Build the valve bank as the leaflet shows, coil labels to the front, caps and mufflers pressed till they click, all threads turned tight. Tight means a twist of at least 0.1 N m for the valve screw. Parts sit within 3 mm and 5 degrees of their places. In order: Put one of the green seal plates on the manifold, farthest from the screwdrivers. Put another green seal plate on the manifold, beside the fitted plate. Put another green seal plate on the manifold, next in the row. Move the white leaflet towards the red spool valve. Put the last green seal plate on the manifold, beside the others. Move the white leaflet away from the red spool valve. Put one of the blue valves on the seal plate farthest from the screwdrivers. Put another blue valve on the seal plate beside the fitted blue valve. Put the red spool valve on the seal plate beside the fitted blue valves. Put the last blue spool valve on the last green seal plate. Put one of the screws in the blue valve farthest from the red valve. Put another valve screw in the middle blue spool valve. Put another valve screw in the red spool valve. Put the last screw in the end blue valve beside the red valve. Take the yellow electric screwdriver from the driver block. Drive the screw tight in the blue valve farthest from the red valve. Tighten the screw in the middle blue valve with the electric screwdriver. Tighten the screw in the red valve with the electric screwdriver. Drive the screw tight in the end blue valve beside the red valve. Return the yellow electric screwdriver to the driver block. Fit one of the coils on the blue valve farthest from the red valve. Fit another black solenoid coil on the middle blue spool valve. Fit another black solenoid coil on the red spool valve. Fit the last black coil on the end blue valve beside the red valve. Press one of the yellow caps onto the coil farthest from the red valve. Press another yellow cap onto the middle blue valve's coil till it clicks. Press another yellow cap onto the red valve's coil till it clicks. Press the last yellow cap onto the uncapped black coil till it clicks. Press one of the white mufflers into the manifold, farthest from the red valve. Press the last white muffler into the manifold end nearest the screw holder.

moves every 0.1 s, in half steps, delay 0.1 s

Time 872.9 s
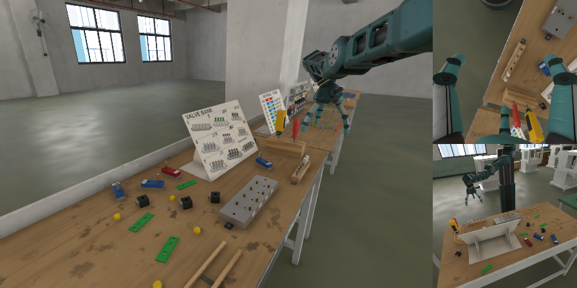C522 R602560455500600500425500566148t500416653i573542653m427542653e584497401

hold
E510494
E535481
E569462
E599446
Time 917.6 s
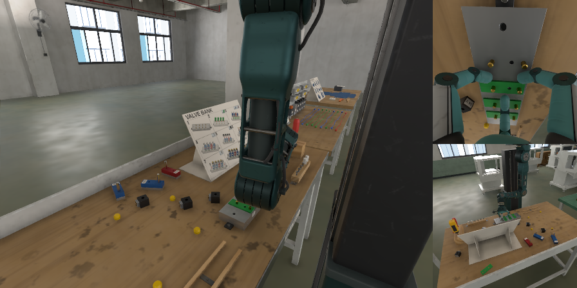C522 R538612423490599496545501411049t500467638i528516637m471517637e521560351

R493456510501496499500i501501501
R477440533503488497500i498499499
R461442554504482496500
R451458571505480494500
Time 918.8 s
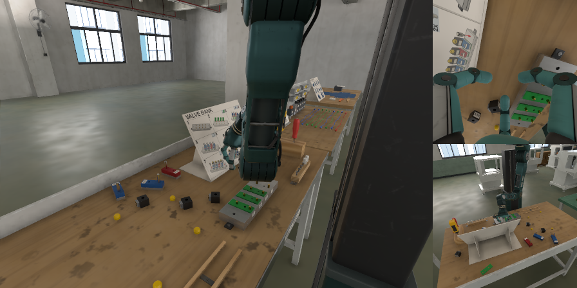C522 R519601450501600500566499425050t500467638i529517638m471517637e524558373

hold
B501500492
B504500478
R501500501 B508500461
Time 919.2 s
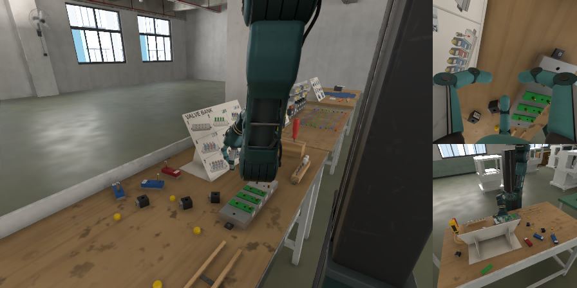C522 R520601450500600500565500424050t500467638i529517638m471517637e524558372

R502500501 B510500448
B512499438
B513499432
B513499431
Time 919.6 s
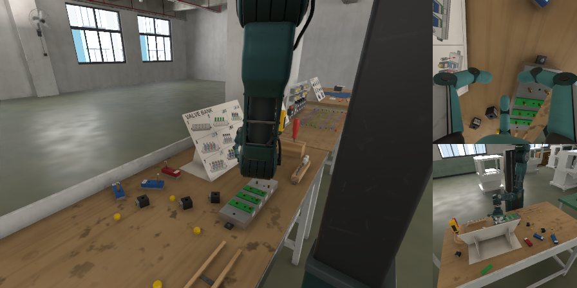C522 R532601454500600500554500416050t500467638i529517638m471517637e525558377

B512499436
B511499443
B508500455
B505500471
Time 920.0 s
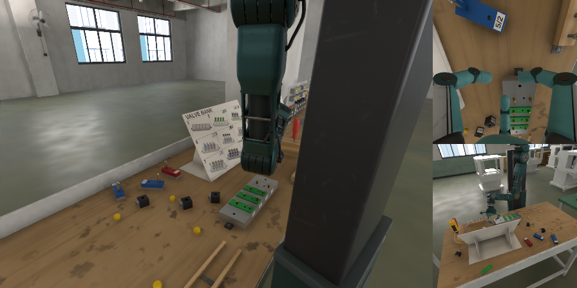C522 R550601456500600500536500407050t500467638i529517638m471517637e528558382

B502500487
R498498499
hold
hold
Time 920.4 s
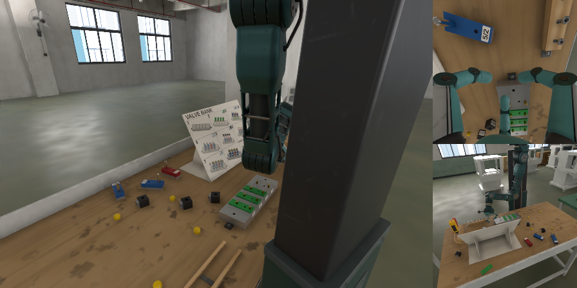C522 R554601456500600500531500405050t500467638i529517638m471517637e529558383

hold
R499478504
R499452508
R499422527500502500500
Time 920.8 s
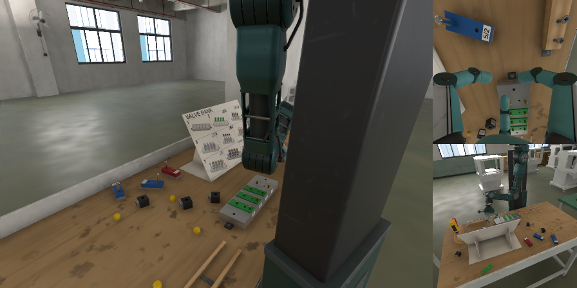C522 R554600457500600500531500405050t500467638i529517638m471517637e529558384

R499406551500504500500
R497408573500506500500
R495420590499508502500
R495436602497510501500
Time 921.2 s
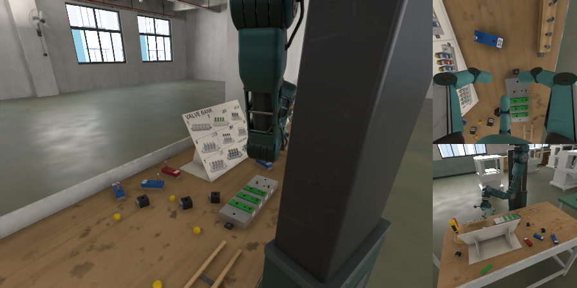C522 R554581467500600501529500404050t500467638i529517638m471517637e533554396

R494448611500512500500
R494460612500514500500
R492468616503516499500
R494480619503516499500
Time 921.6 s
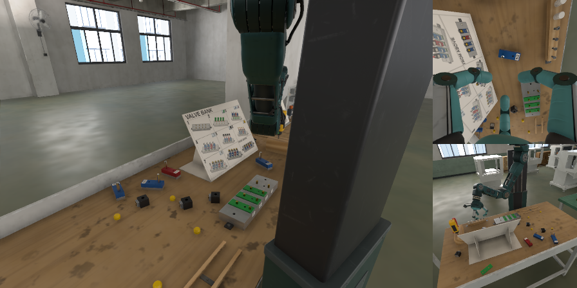C522 R553570490500600499520499402050t500467638i529517638m471517637e537541417

R494492617503516499500
R496504594503512499500
R497512567503508499500
R500516536503506499500
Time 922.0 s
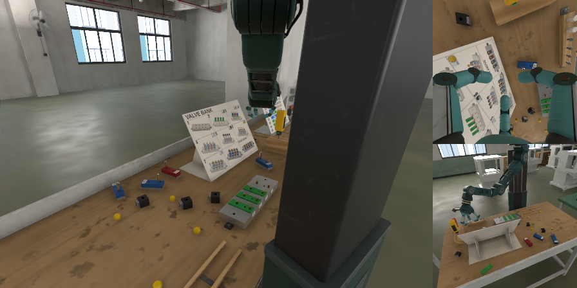C522 R551567513500600499509499400050t500467638i529517638m471517637e537524434

R500516517
R501512504
hold
R500502500502500501500
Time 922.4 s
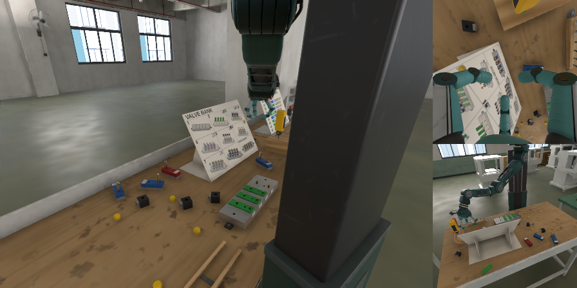C522 R551570519500600499507499400050t500467638i529517638m471517637e537519438

hold
hold
hold
R501488498
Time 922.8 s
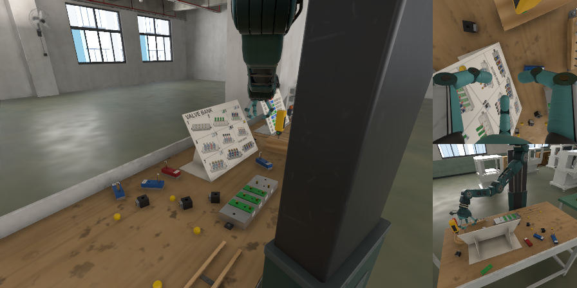C522 R551570519500600500507500400050t500467638i529517638m471517637e537520437

R501478498
R500470500
R500472500
R499482502
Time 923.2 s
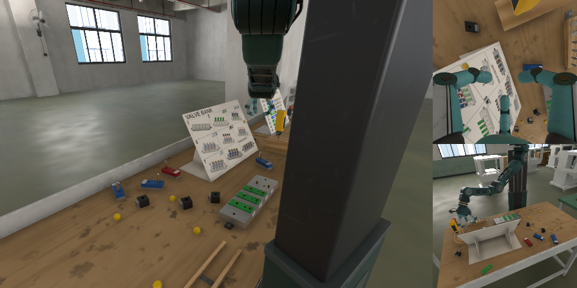C522 R551566519500600500506500400050t500467638i529517638m471517637e537519438

R500494500
hold
hold
hold
R500510500e498510499
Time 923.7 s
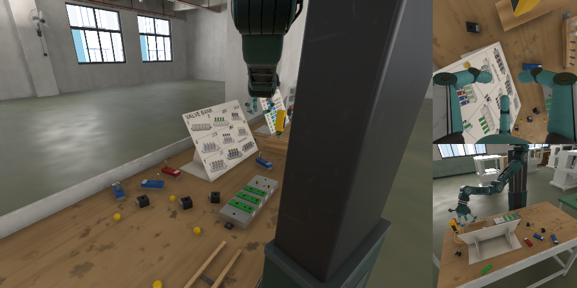C522 R551564519500600500507500400050t500467638i529517638m471517637e537519438

R498526499e498528499
R498542499e498540499
R500546500e498542499
R500544500e500540500
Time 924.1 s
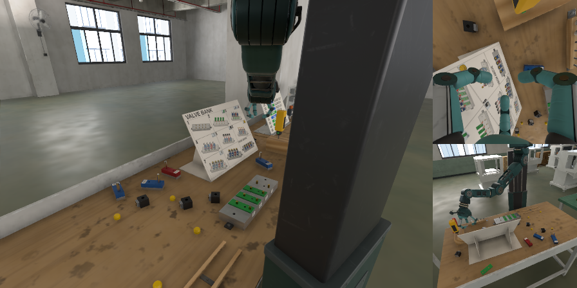C522 R551571519500600500507500400050t500467638i529517638m471517637e537524438

R500530500e499538502
R500514500
hold
hold
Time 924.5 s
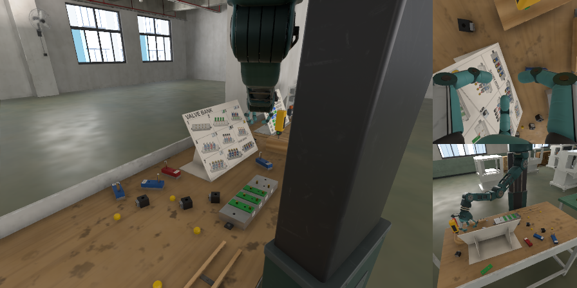C522 R551576519500600500507500400050t500467638i529517638m471517637e537531438

hold
hold
R498478499
R494454500500498500500
R478424501500494500500
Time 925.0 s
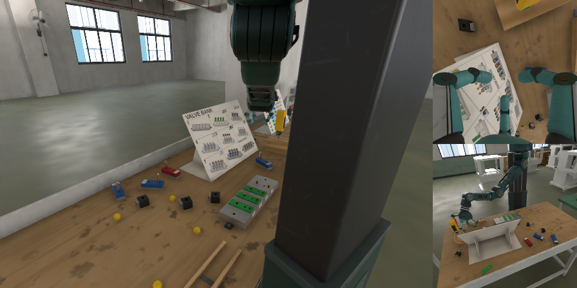C522 R551575518500600500507500400050t500467638i529517638m471517637e537530438

R460408498500490500500
R439406499500484500500
R422420498498478499500
R409436499498474499500
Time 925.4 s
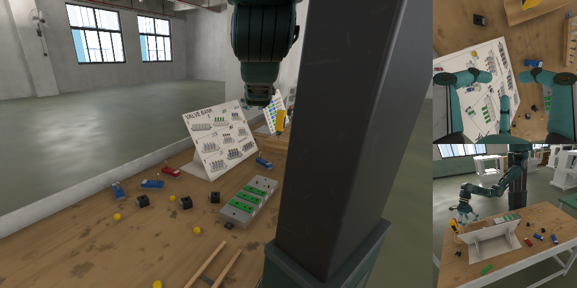C522 R543557519500600501514501401050t500467638i529517638m471517637e534526441

R398448500500472500500
R392462500500470500500
R391476497498470499500
R388488498499468502500
